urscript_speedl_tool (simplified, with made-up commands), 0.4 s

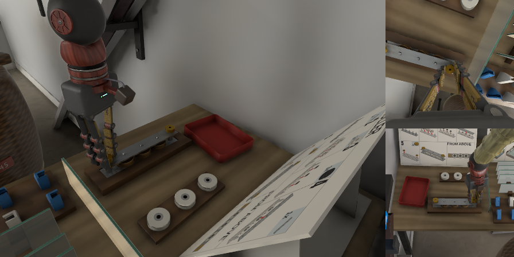R -177 350 405, 0 100 0, -43 0 -90, 24. Camera 418, 3 56 83, 100 -5 0

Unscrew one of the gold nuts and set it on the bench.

speedl(in_tool([-0.001, 0.001, 0.000, 0.00, 0.00, 0.00]), a=5)
rq_move(180)
